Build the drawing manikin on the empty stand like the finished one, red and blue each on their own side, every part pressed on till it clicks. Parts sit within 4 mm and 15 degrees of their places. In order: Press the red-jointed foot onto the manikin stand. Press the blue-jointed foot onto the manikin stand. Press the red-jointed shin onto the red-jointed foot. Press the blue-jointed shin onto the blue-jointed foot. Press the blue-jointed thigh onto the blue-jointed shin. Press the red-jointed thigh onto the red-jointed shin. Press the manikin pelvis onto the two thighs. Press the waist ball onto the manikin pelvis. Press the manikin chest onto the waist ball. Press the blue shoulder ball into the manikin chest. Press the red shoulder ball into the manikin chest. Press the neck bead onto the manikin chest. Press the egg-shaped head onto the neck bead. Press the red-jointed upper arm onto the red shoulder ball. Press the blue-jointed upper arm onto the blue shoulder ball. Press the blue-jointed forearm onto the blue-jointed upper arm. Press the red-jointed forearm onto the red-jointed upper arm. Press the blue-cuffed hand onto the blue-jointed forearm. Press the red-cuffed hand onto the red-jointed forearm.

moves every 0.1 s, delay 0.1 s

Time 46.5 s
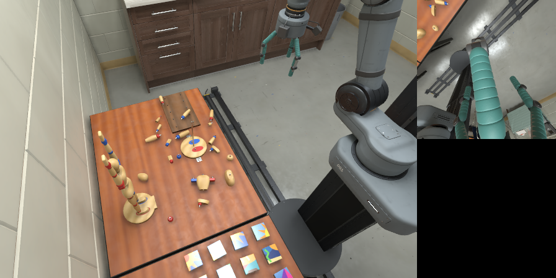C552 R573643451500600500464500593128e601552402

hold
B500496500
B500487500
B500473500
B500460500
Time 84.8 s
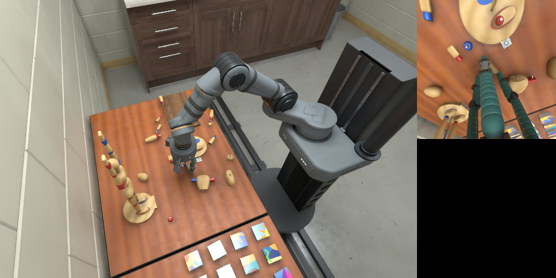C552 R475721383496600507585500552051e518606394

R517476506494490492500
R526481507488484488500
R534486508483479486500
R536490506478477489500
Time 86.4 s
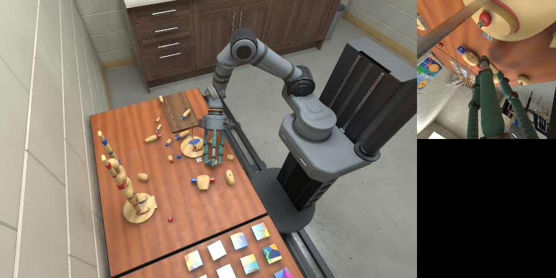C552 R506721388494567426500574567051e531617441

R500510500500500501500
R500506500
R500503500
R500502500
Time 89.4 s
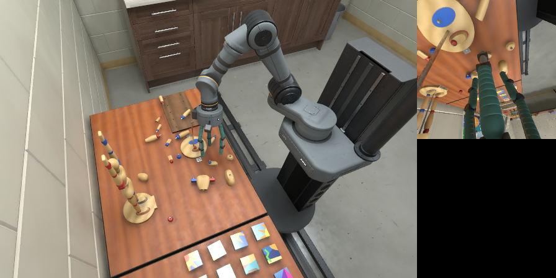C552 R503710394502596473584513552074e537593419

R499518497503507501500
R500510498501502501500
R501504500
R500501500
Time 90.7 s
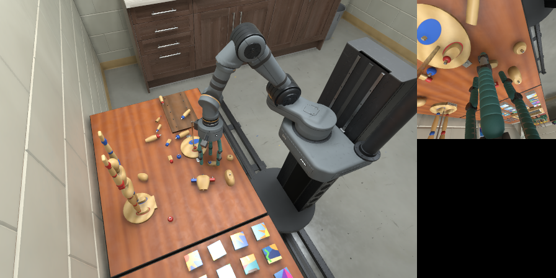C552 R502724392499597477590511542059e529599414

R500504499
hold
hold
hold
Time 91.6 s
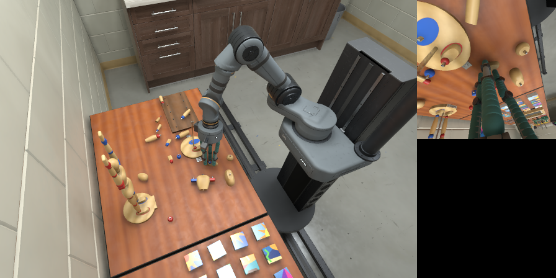C552 R502725391499597477590511542020e529600414

hold
hold
hold
hold
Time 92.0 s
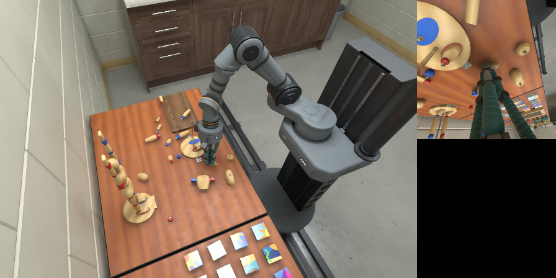C552 R502725391499597477590511542013e529600414

hold
R500498500
R500495500
R501490500
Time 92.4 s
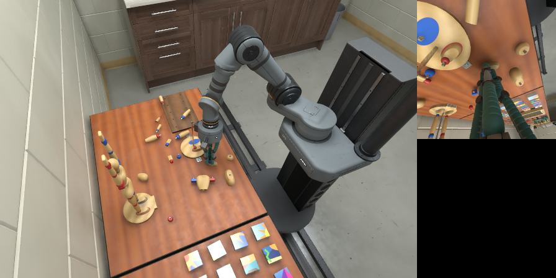C552 R502724391499597477590511542013e529599414

R501483501
R505477506500500499500
R513475514499500497500
R520478525500496495500
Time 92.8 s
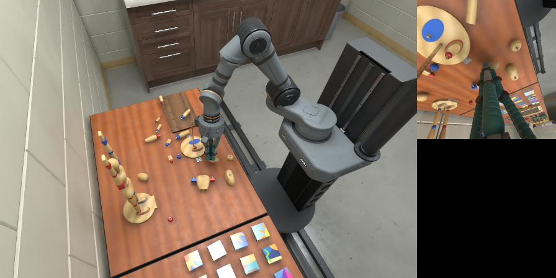C552 R505715394500597477590510542013e536593417

R523482535501491493500
R518485539504485492500
R508487539507478493500
R495488538511473494500
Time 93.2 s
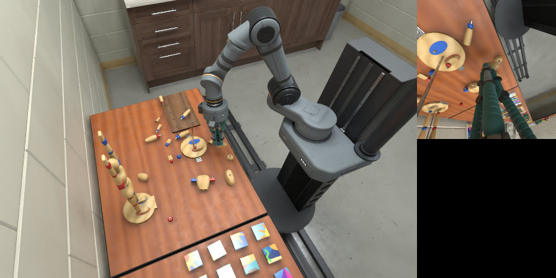C552 R512707410513598482580500561013e541590424

R484488537515471495500
R473487536516473496500
R464488533514476497500
R460494525508484499500
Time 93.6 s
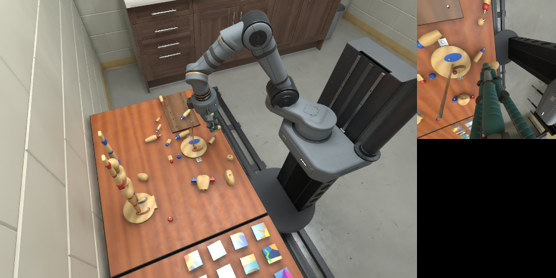C552 R503702425522597508551482584013e533593421

R459504511498494502500
R462513496488504505500
R467519485481511507500
R474522482481513508500
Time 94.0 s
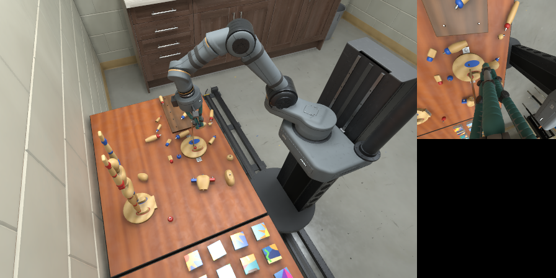C552 R487706425517598495553495584013e523600425

R481523483485512507500e494513520
R488521487490508505500
R495516493495504503500
R499510496
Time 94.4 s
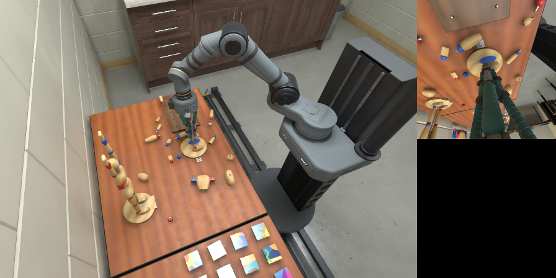C552 R482714420509597479563511577013e520605431

R500505498500500501500
hold
hold
hold
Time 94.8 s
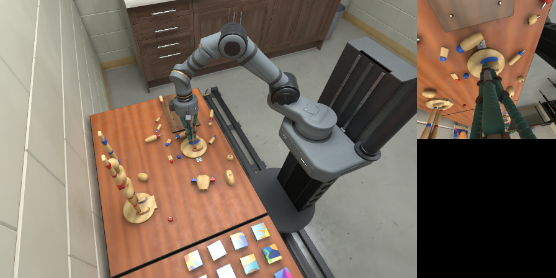C552 R482716420508597479563511577013e520606430

hold
R500504499501498501500
R500507499501496501500
R500507499501496500500
R500505500
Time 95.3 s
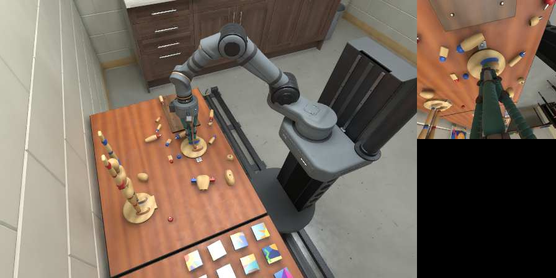C552 R482717419508598480560511579013e519606430

R500504500
R500503500
hold
R500501500
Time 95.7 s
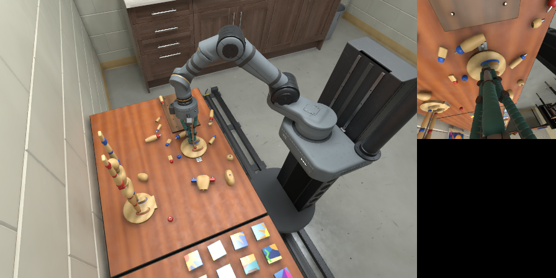C552 R482719419509598481559510580013e519607430

hold
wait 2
R500502500
R500504500
R500505500
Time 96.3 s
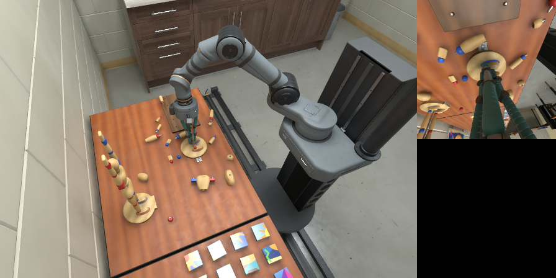C552 R482720419509598481559511580013e518608430

R500504500
R500505500
R500507500
R500509500
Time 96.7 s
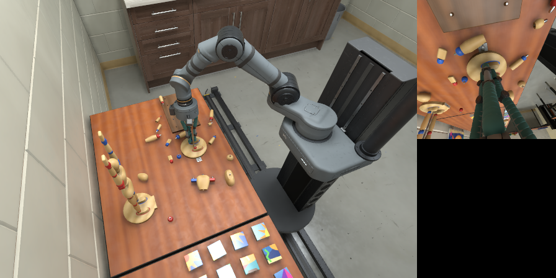C552 R482720419509598480559511580013e518608430

R500510500
R500512500
R500513500
R500513500501500499500
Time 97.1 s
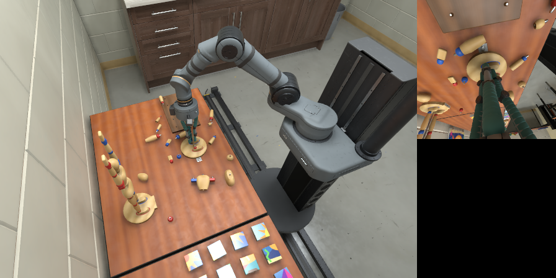C552 R482721419508598480559511580013e518608430

hold
hold
R500508500500500500500
R500504500
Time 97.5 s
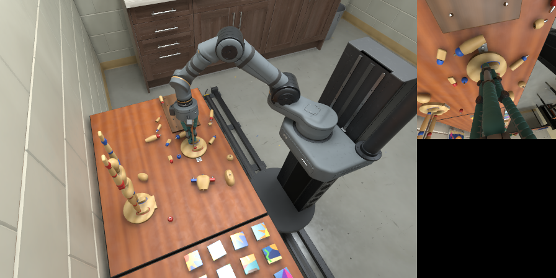C552 R482721419509598481560510580013e518608430

R500501500
R500499500
hold
hold
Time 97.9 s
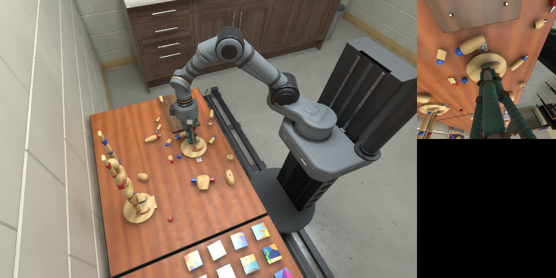C552 R482721419509598481560510580013e518608429

hold
R500498500499500501538
hold
R500499500500500500500
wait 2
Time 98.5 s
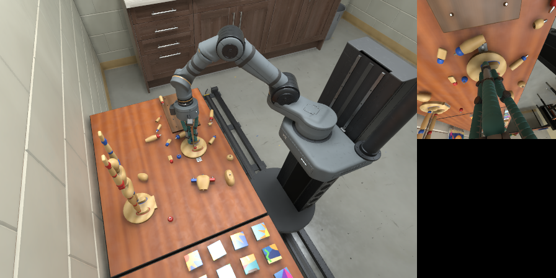C552 R482720419508598481559511580029e518608430

R500500500
hold
hold
R500499500
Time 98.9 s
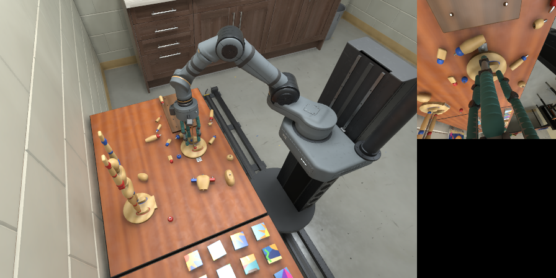C552 R482720419508598481559510580051e518608430

R499496501
R499491502
R499486503
R500484505500501500500
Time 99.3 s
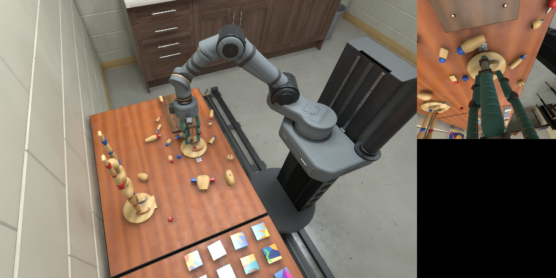C552 R481717420508598481559511580051e520606430

R502483507501503500500
R506486515502509499500
R513491525504516498500
R520496534506523498500
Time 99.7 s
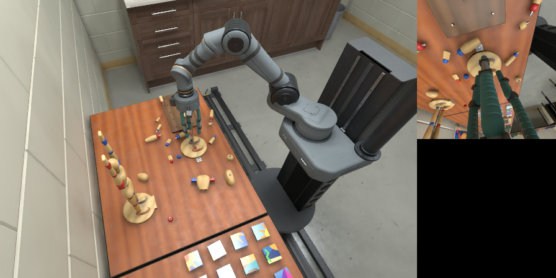C552 R484711426507598483570507571051e525601432

R525499541508529499500
R527501543508532499500
R528502545508532499500
R528503545507532499500
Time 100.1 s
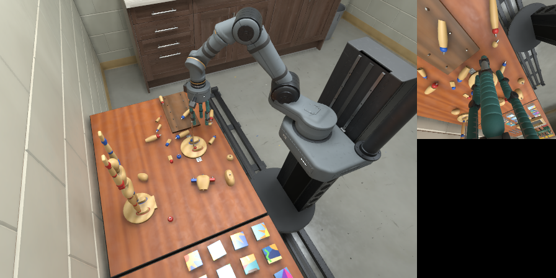C552 R496711445502600492594500534051e534596439

R528503544507531500500
R524507538506527500500
R518512528504520500500
R510514518503512500500
